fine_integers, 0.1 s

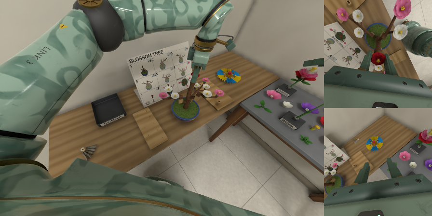R 657 -455 349, 73 19 -66, 25 -97 -1, 49. L 554 -24 283, 0 0 -100, -100 5 0, 33. Base. Head 14 54. Camera 153 18 583, 56 14 -81, 24 -97 0
65723,-45461,34932,-27462,-3417,-12397,4903,55416,-2437,28317,-21682,22716,28,3312,0,0,0,2470,9502

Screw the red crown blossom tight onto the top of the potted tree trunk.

65714,-45512,34915,-27458,-3414,-12400,4903,55408,-2575,28358,-16386,26832,71,2729,-2,-3,0,2463,9501
